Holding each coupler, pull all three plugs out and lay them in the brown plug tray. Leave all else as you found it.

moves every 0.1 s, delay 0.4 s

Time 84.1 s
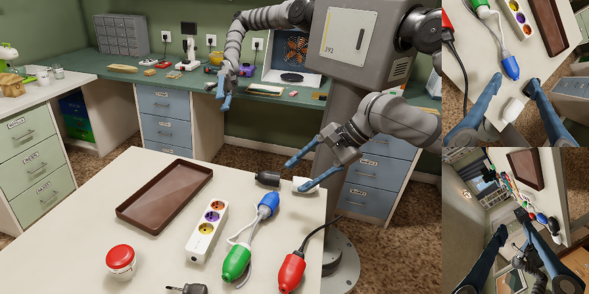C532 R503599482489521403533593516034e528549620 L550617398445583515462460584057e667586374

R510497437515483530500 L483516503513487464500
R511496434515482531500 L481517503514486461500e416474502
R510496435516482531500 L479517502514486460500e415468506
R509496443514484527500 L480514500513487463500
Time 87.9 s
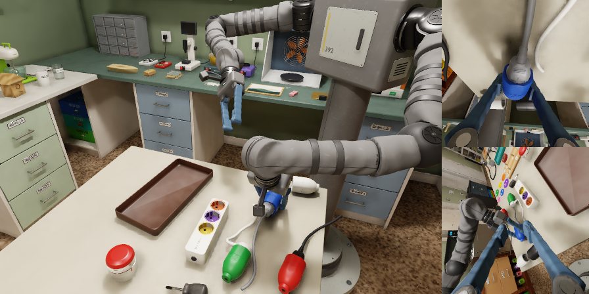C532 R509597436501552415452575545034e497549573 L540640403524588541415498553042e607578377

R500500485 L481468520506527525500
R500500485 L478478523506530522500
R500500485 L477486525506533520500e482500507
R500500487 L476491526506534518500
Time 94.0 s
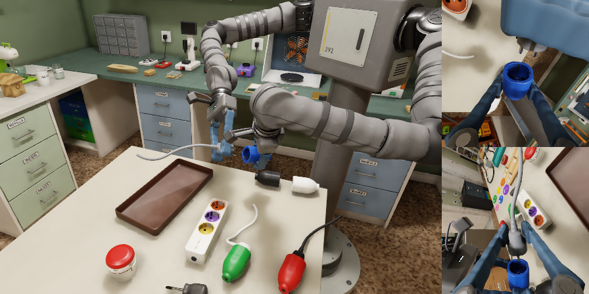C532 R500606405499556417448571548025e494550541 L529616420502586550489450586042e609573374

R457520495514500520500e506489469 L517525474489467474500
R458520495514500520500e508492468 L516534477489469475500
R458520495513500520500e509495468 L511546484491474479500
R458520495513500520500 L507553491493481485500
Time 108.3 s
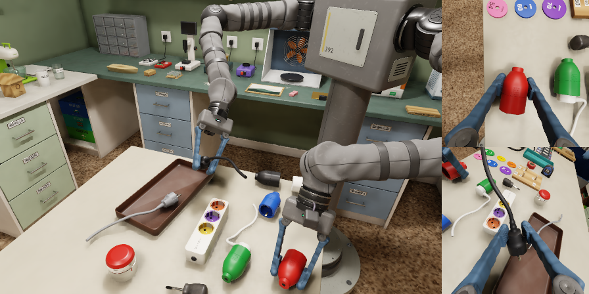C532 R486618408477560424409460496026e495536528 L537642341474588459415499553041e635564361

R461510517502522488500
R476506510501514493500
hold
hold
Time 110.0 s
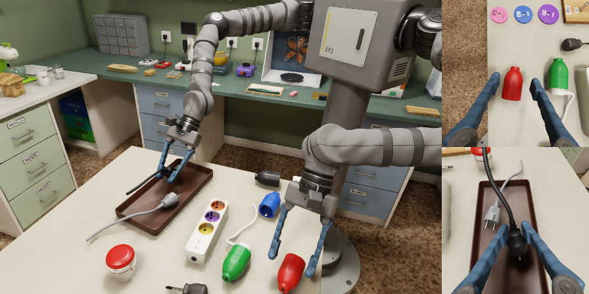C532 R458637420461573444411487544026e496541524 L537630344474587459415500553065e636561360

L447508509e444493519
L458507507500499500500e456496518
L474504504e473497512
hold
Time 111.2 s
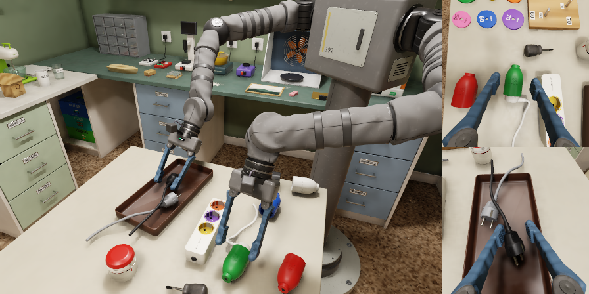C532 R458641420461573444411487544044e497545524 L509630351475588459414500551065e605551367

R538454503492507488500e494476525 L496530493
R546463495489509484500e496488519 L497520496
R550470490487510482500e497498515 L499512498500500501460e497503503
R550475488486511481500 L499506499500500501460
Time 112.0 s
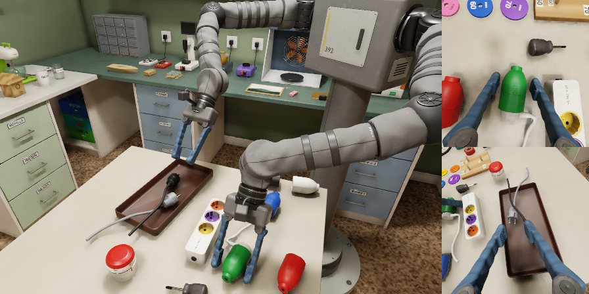C532 R472619422466572439415504552038e493534536 L507645348477588458413501549065e601560372

R548479487486511482500e502522504 L500503500500500500490
R541481488487509484500e502519501 L500503500500500500490
R533485490490507487500e502516500
R521490494493505492500e502512500
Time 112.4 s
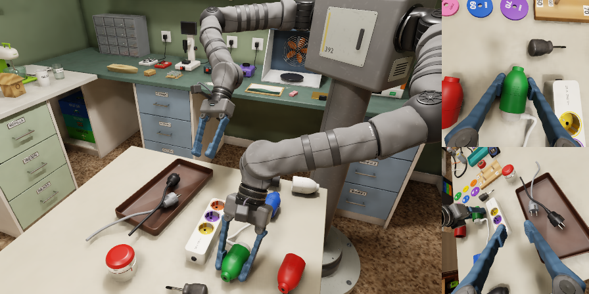C532 R490611418473568432427531560038e493538540 L506645348476587458413500549042e600559372

hold
hold
hold
hold
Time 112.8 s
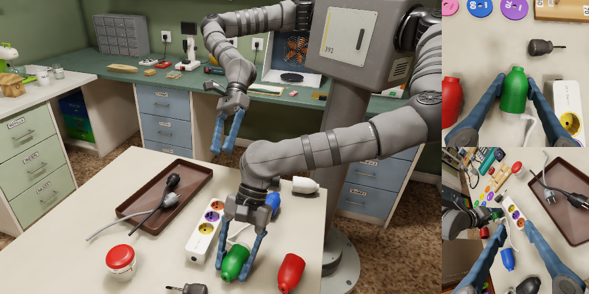C532 R502606414476563426439550562038e493545540 L506645348476587458413500549042e600559372

hold
hold
hold
R506498498498501497500 L500491500
R513495496496503495500 L500479500500500499500
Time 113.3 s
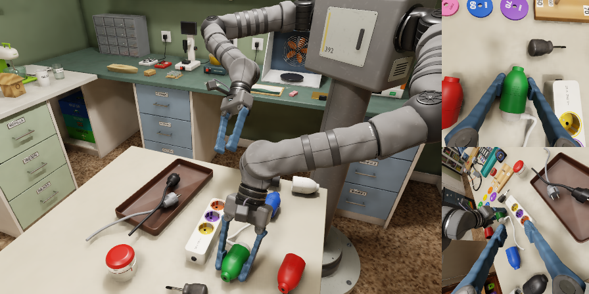C532 R504605414476561425441553561038e494546540 L506645348476587458413500549042e600559372

R523490494494505491500 L501459500501501493500
R532485492491507488500 L502444500502502486500
R536483491490508486500 L504436503504500477500
R538483490489509486500 L508435507506496471500
R533485491490508488500 L513445515509487472500
R526488493492506490500e506518492 L517458523510477478500
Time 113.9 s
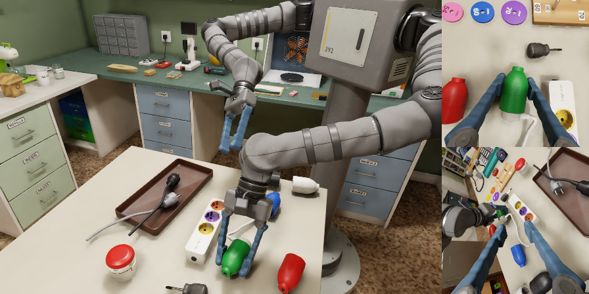C532 R508603413478560423446558561038e494548540 L507638348478588458413502550042e601556371

R516492496 L519473529510468485500
R508496498497502497500 L520484531509463490500
R504498499 L520492531509461493500
L519495531509460495500
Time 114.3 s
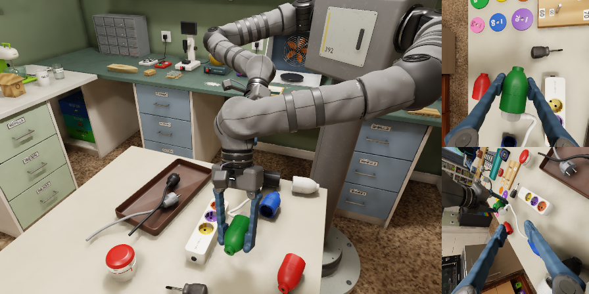C532 R519598410479555419461571558038e496556538 L509621349504593463414522546042e590543376

L518496531508460496500
L517497531508461496500
L516497530508461496500
L515498529508461496500
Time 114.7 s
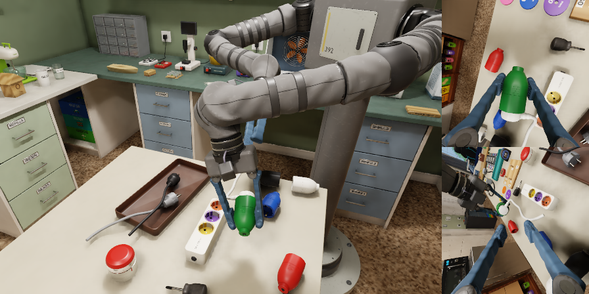C532 R521597409479553418465574557038e497558537 L515616357524594475406529519042e580539384

L515498529509460496500
L515498529509460496500
L514497529509460496500
R500500499 L514497528508461496500
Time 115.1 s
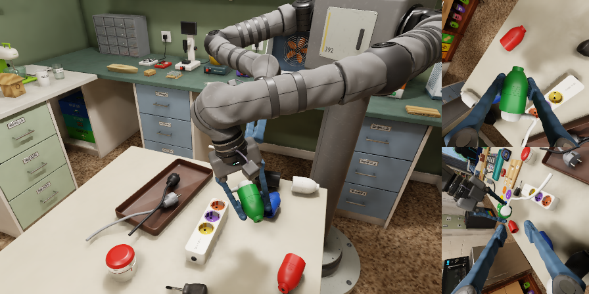C532 R522597409479552418465575557038e497559537 L520615366533594495407532482042e579539386

R498500493 L513497528508461496500
R496500486 L513497528508461497500
R494499477 L513497527508461497500
R493499471 L513497526508462497500
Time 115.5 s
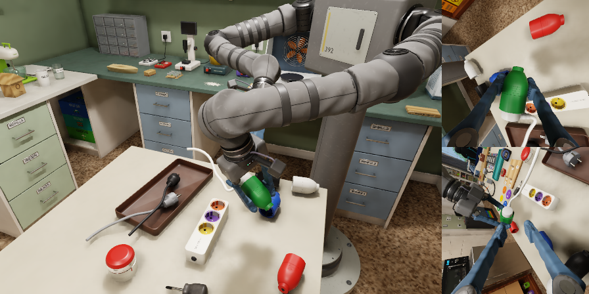C532 R522597409479552418465575557038e497559537 L525614376534592520426539445042e582542382

R493499470 L511496522507467497500
R494500474e504495479 L508496517506474498500
R496500483 L505497511504483499500
hold
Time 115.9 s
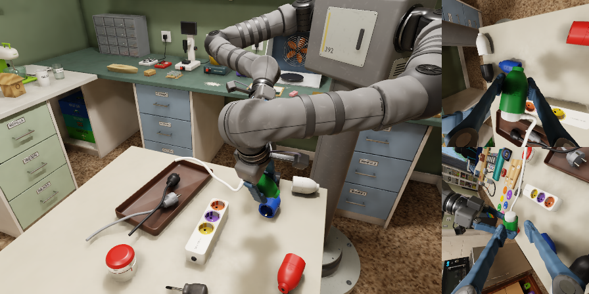C532 R520597405479552418465575557038e497558534 L529614385525589539454546424042e593547374

hold
hold
hold
hold
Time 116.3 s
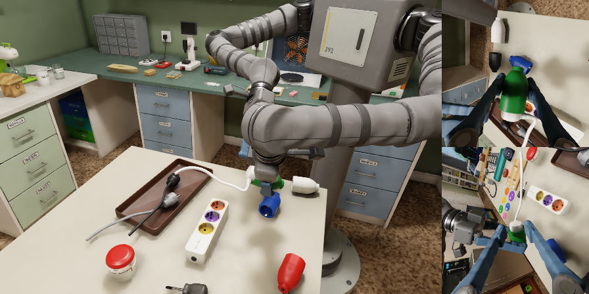C532 R519597397479552418465575557038e498557527 L532613390515586549477552417042e604554368

R499505494
R498510486
R496517476500501499500
R495521470499501499496
R496522468
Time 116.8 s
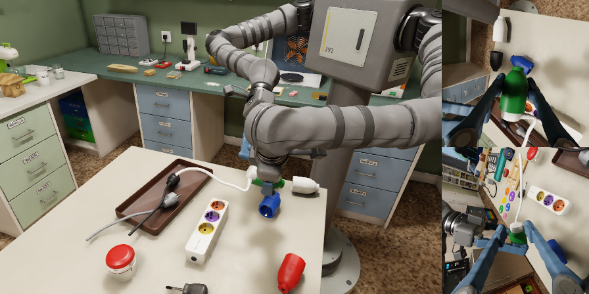C532 R519597397479552418465575557038e498557527 L532613390514585550479552417042e605555368

R498521470
R501519476e512508478
R504517480e511507482
R505513487
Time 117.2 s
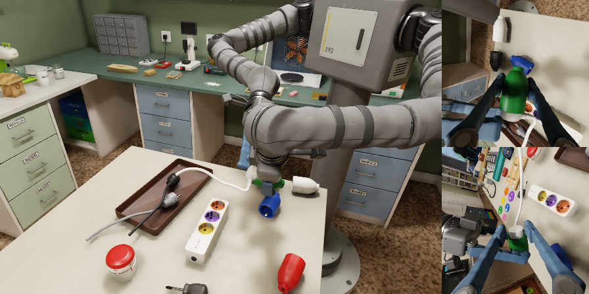C532 R517602390478552418466575557038e501559522 L532613390514585550479552417042e605555368

R505507493500500500466
hold
R504503499
hold
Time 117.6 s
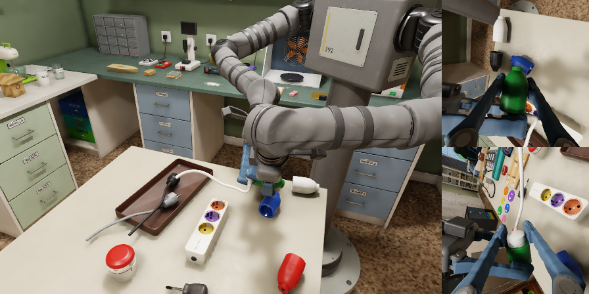C532 R517607383479552417466576556034e504563516 L532613390514585550479552417042e605555368

hold
R499500499 L500498501
R495498499 L501499501
R491496499 L502499501
R488495499 L503500501
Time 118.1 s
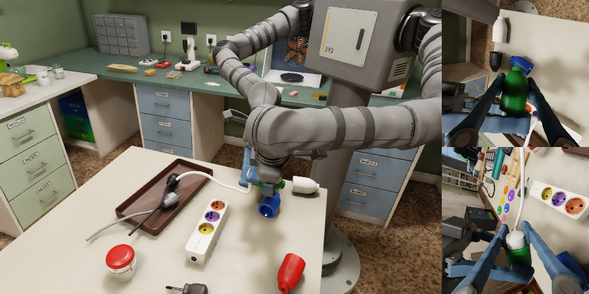C532 R518608382478552417466575556026e505564514 L532614390514585550479552417041e606555368

R487495500 L504501501
R486495500 L505502502
R485495500 L506503502
R484495500 L507504502e505507500
R485495500
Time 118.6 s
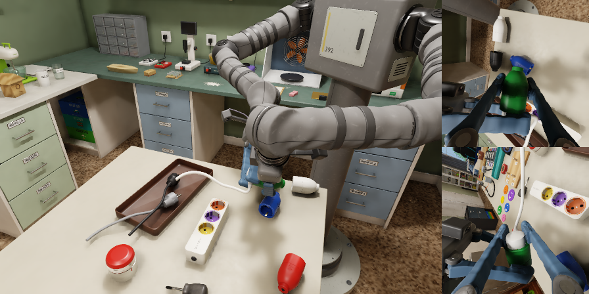C532 R517608381479552417466576556026e505563514 L532613390513585550479552417042e606555368

R483494500 L507505501
R482494500 L508505501
R480493500 L508506501
R477492500 L510507501
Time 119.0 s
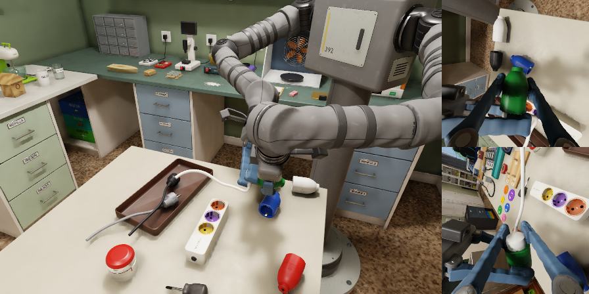C532 R517607381480552417467576556024e505562514 L532613390513586550478552417042e606555368

R474490500 L511507501
R471489499 L512508501
R474489499 L511507501
R490495499 L504502500
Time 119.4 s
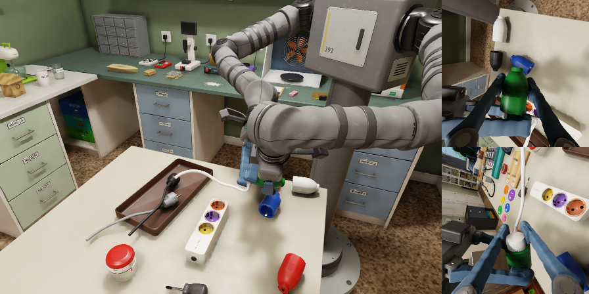C532 R516607381480552417467576556023e504562514 L532612390513586550478552417042e607556368

hold
hold
hold
hold
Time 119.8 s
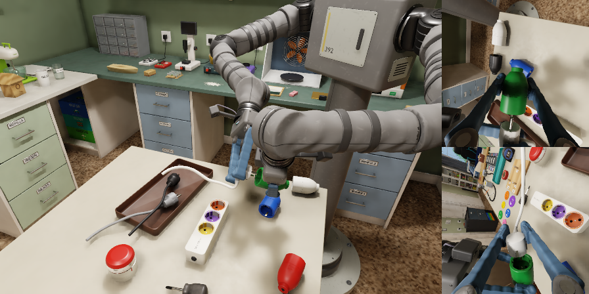C532 R509605381479552417466576556023e503559515 L535614390514585550479552417041e609557367

R497502505502500502500 L497501494498506501500
R494504509504500503500e496490502 L494502489495512502500
R489507515507500506500 L488504480491522504500
R485509521510500507500 L484506474487530505500
R482512525512500509500 L481507468485535507500
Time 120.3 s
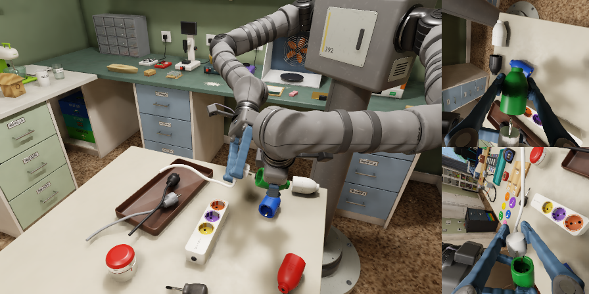C532 R508604381478552417466575556023e503558516 L535615390514585550479552417041e609557367

R480513528513500510500 L479507465483538507500
R479514529514500511500e493480506 L478507463483539507500
R478514530515500511500e494479506 L477507463483540507500
R478514531515500511500e494480505 L477506463483540508500
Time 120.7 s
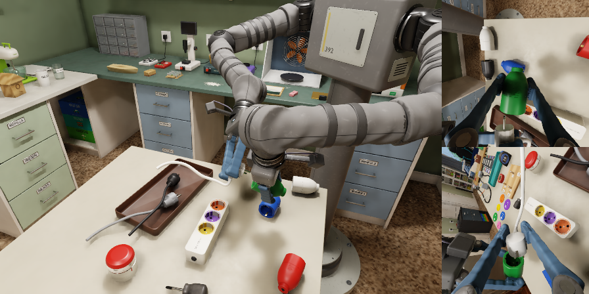C532 R504606386475556421462569561023e501555517 L532616384520590539458544420041e603553369

R479514531515500510500e495482504 L476506463483540508500
R478514531515500511500e496484504 L476507463483539508500
R478514530515500511500e497486503 L475507464483539508500
R478514530515500511500e497488503 L476507464483539508500
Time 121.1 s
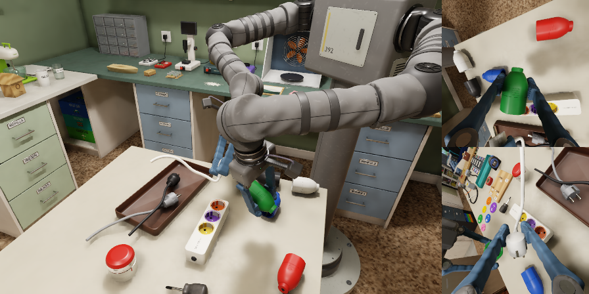C532 R498610394469564429455555570023e499550519 L525619374524596514426528438041e593546374

R479514530514500511500e498489502 L475507465483540508500
R478514531514500511500 L476508465483540508500
R478513531514500511500 L476512467483540508500
R478513531515501511500 L479520471484539508500
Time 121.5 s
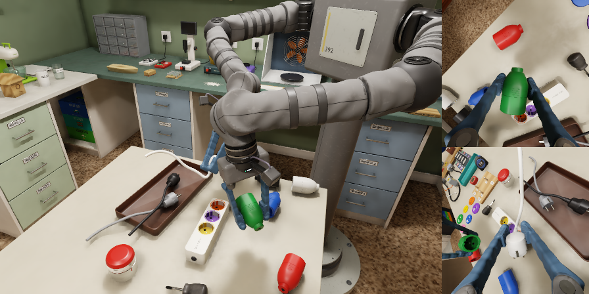C532 R492615404462570439449539577023e498545521 L518621363517598489405513470041e589544376

R478513530515501511500 L482531477484538508500
R478513530515501511500 L487542485486534507500
R478513530514500511500e500495499 L492550492488529506500
R479513529514500510500e500495499 L496547498492519504500
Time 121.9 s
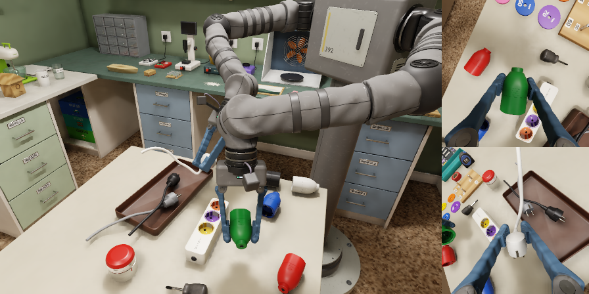C532 R485619413454573450445521581023e497542522 L510623352500595468401503510041e592545374

R481512528513500510500e500496498 L499541500496511503523
R484510523511500508500 L500528500
R488507518508500507500
R492504511
